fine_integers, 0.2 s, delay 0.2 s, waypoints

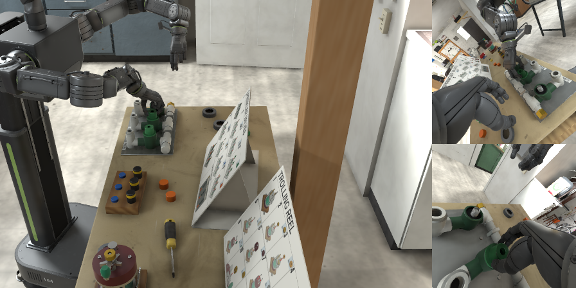R 414 100 85, 0 0 -100, 71 71 0, 29, tips 13 17 105, 20 58 106, 5 58 105, -8 35 47, -19 34 43. L 443 282 203, 1 0 -100, -26 97 0, 31, tips 13 -17 105, 20 -61 105, 6 -61 105, -9 -34 55, -18 -32 50. Base. Camera 1089 -1310 995, -24 79 -56, 96 29 1
41355,10009,8474,-12031,-29001,13,2865,1320,1679,10479,2010,5762,10572,546,5845,10522,-838,3498,4746,-1868,3420,4258,44310,28151,20258,-4080,31093,-19,3147,1257,-1719,10453,1980,-6140,10525,552,-6112,10547,-858,-3409,5526,-1802,-3241,5019,0,0,0

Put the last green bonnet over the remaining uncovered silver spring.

41453,9894,10142,-12024,-29007,16,4918,1317,827,10481,2007,7119,10573,549,7070,10521,-839,3403,5059,-1769,3319,4558,44282,28162,20284,-3944,31150,-29,3144,1255,-1699,10490,1975,-6080,10522,550,-6116,10516,-863,-3423,5460,-1777,-3237,5026,14,-8,-4
